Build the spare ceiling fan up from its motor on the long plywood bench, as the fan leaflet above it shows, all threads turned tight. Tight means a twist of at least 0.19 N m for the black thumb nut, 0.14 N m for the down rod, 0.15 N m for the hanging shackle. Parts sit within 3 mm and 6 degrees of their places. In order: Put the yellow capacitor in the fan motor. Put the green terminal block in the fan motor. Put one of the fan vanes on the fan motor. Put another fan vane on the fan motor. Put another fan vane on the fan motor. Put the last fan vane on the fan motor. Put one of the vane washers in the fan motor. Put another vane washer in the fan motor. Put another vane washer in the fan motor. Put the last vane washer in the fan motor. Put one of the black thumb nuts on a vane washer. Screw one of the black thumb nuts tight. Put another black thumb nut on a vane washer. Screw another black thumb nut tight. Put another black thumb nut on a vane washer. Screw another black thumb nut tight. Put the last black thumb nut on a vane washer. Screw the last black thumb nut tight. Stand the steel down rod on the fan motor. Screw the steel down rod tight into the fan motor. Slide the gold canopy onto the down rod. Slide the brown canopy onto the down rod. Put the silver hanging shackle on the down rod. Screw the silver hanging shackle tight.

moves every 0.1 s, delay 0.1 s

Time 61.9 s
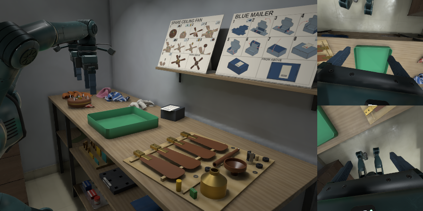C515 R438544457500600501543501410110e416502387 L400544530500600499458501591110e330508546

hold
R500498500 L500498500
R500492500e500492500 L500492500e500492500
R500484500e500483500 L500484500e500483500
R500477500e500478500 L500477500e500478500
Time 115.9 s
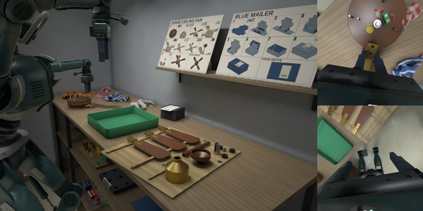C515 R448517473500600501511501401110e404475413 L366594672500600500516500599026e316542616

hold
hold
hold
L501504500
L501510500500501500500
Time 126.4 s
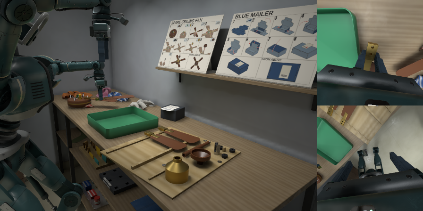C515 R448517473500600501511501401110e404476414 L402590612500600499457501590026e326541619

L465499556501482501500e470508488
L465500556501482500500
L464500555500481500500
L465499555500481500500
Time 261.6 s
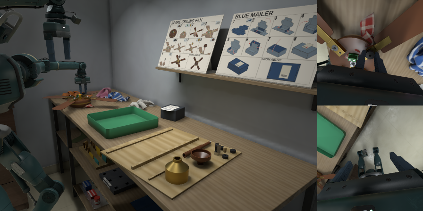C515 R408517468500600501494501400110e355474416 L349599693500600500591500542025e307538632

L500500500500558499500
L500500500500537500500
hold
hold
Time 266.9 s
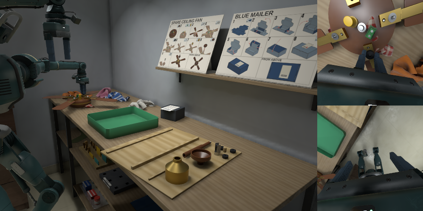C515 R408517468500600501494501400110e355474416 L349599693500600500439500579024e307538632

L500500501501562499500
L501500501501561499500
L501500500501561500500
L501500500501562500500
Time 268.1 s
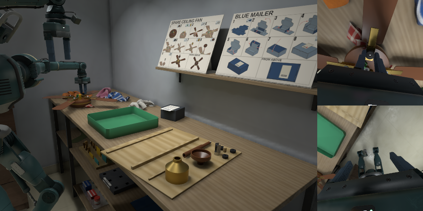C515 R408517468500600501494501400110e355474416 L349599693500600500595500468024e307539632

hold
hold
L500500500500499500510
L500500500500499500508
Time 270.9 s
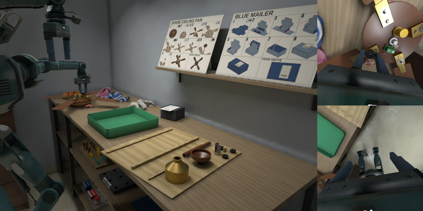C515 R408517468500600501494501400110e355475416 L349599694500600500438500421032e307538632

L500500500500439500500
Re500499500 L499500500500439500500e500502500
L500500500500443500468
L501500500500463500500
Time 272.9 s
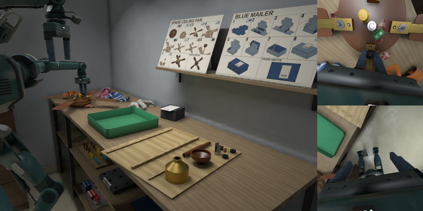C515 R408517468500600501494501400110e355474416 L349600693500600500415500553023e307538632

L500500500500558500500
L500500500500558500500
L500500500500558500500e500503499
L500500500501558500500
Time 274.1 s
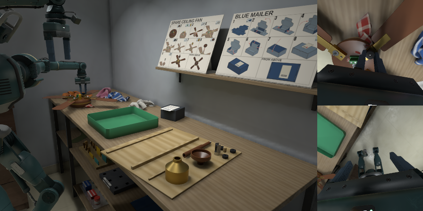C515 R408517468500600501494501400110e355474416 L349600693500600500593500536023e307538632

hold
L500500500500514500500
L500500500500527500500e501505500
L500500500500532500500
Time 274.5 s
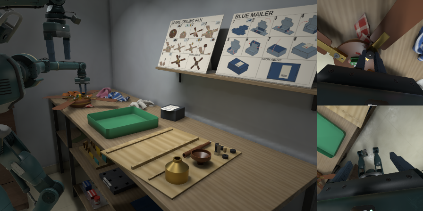C515 R408517468500600501494501400110e355474416 L349600693500600500597500524023e307538632

L500500500500533500500
L500500500501534500500
L499500500501531500500
L499500500500520500500
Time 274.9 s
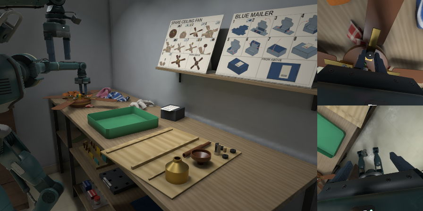C515 R408517468500600501494501400110e355474416 L349600693500600500596500473025e307539632

hold
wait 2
L499500500500501500510
L499500500500501500507
hold
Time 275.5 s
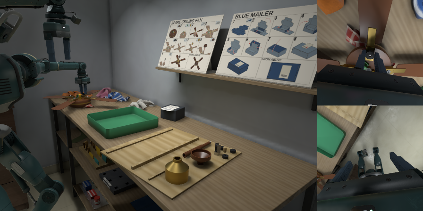C515 R408517468500600501494501400110e355474416 L349600693500600500594500467025e307539632

hold
hold
hold
hold
hold
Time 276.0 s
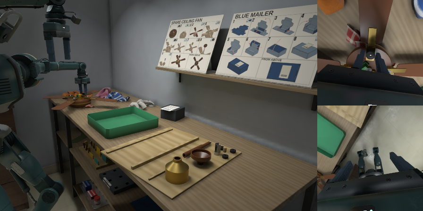C515 R408517468500600501494501400110e355474416 L349600693500600500594500466032e307539632

L500500500500489500500
L500500500500471500500
L500500500500458500500
L501500500500453500500
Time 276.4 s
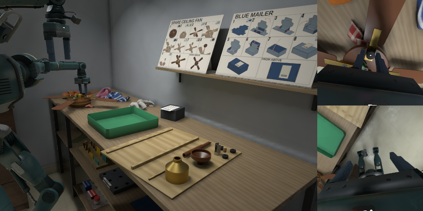C515 R408517468500600501494501400110e355474416 L349600693500600500600500493032e307539632

L501500500499452500500
L501500500499453500500
L500500500500463500468
L499500500500481500500
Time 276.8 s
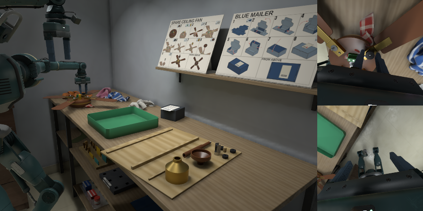C515 R408517468500600501494501400110e355474416 L349600693500600500579500561029e307538632

hold
hold
L500500500500507500500
L500500500500517500500
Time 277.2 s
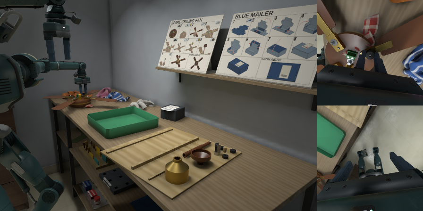C515 R408517468500600501494501400110e355474416 L349600693500600500578500563024e307538632

L500500500500525500500
L500500500501529500500e499504500
L500500500501530500500
L500500499500529500500
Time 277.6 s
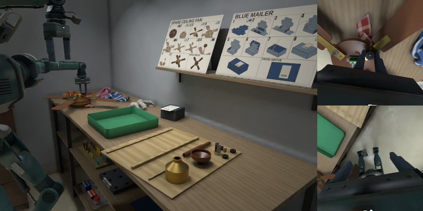C515 R408517468500600501494501400110e355474416 L349600694500600500596500529025e307539632

L499500499500522500500
L499500500500511500500
hold
hold
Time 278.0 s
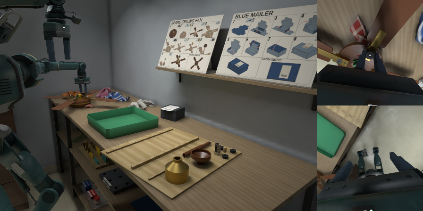C515 R408517468500600501494501400110e355474416 L349600693500600500600500509023e307539632

L499500500500500500510
L499500500500500500509
hold
hold
hold
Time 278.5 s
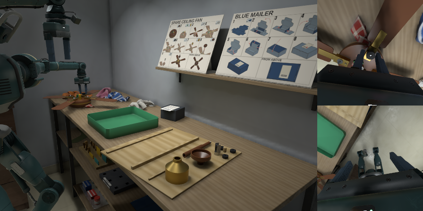C515 R408517468500600501494501400110e355474416 L349600693500600500600500509032e306539632

hold
L500486500
L502475499500498500500
L511477495500491500500
L523486489500483501500
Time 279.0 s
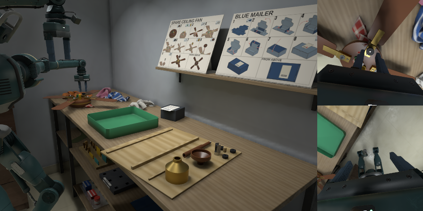C515 R408517468500600501494501400110e355474416 L350592693501600500599499515032e307538632

L539494482500472501500
L550498477500463500500
L556499474500459500500
L557499473499458500500
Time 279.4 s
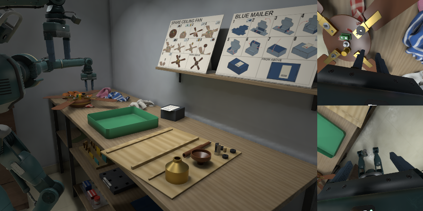C515 R408517468500600501494501400110e355474416 L367591685500600501585500553032e312537633

L557500473499458500500
L556500474500457499500
L555499474500457499500
L553499475499459500500
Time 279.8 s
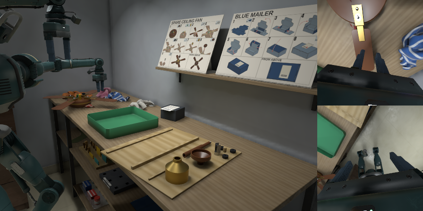C515 R408517468500600501494501400110e355474416 L394590672500600500531500595032e330537633

L544500479499467500500
L533500484500475500500
L517499492500486499500
L506500497
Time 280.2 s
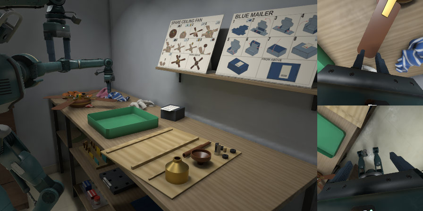C515 R408517468500600501494501400110e355474416 L408590666500600500494500600032e342537631

hold
hold
hold
hold
B503498495
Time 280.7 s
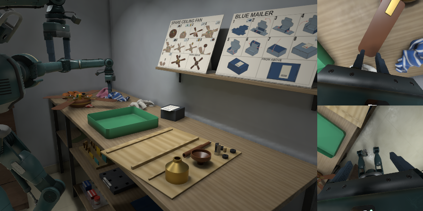C515 R408517468500600501494501400110e355474416 L408590666500600500494500600032e342537631

B512494482
B523487465
B533481449
L502499498501500501500 B539477439
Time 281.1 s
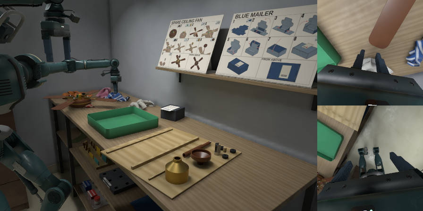C515 R411516457500600501487501401110e355474411 L426591655501600499501501600032e353537627

B541476436
B538477440
B531481450
B521487466
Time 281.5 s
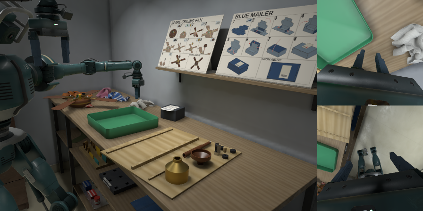C515 R418517424500600501468501405110e353474389 L471590615500600501520499598032e398537600

B510494484
B508498489
B516497477
B529494458
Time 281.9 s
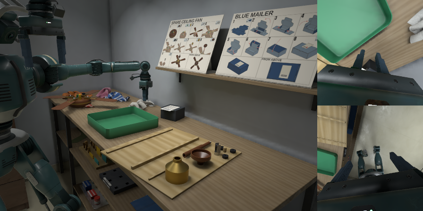C515 R418516417501600500463501407110e352474384 L482590604500600500525500597032e408537592

B540490444
B546488437
B546488437
B541490443
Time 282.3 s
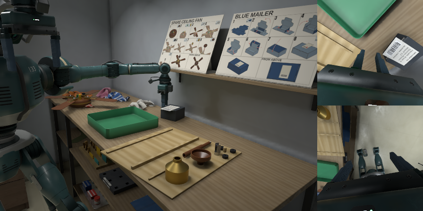C515 R422517391501600501447501415110e350474371 L517590564500600500542500591032e442537566

B531492455
B519495473
B509499488
B510501486
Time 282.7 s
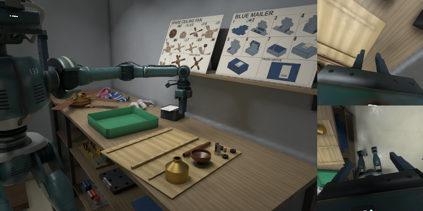C515 R421517377501600501440501420110e348474365 L532590541500600501550499586032e457537550

B522502470
B536502452
B546502440
B549502436
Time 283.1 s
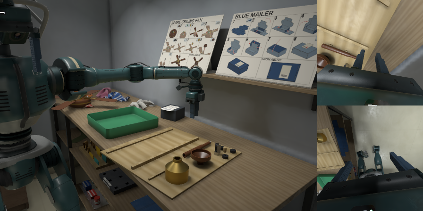C515 R421517365501600500432501427110e347474361 L548590517500600500559500581032e471537537

B547502439
B539502449
B527501464
B513501483
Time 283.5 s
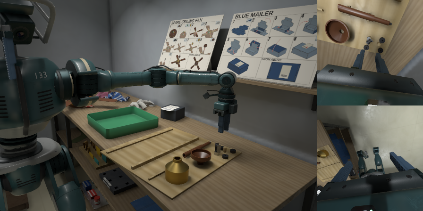C515 R420517344501600501421501439110e346474352 L570591472500600501572500570032e499537504

hold
hold
hold
hold
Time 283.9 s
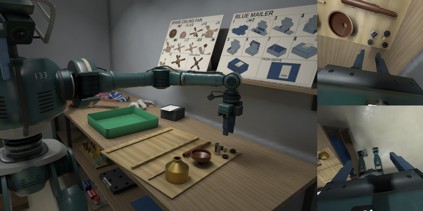C515 R419516343501600500420501440110e345474351 L571590469500600500573500569032e502537498

hold
hold
L500511500500500500508
L500524499
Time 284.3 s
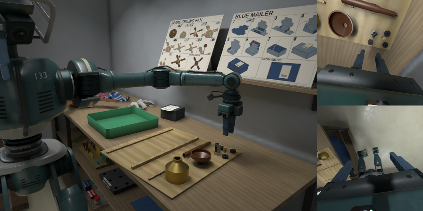C515 R419517343501600500420501440110e345474351 L571592469500600500573500569035e502537498

L501536499
L501540499
L500537500500501500500
L500530500
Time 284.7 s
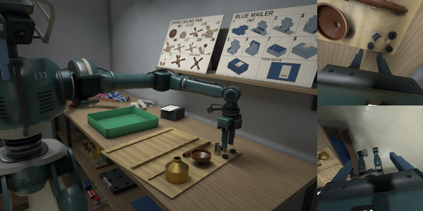C515 R419517343501600500420501440110e345474351 L572607468500600501573500568040e503540496

L500517500
hold
hold
hold
hold
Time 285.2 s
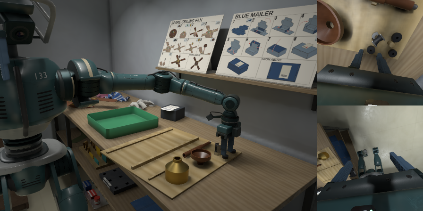C515 R419517343501600500420501440110e345474351 L572612468500600500573500568040e504541496

hold
L500500501
hold
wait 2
L498508502
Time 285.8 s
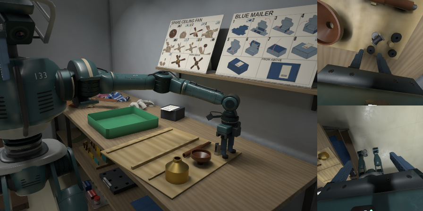C515 R419517343501600500420501440110e345474351 L572612469500600500573500568040e503541496

L497515504
L498515504
L500510502
L500505500
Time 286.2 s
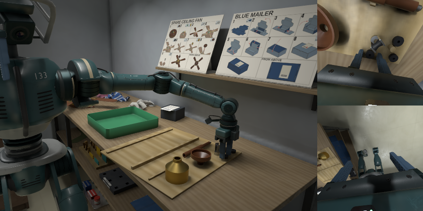C515 R419517343501600500420501440110e345474351 L571617470500600500573500568040e503542496

hold
hold
L500500500500500500460
hold
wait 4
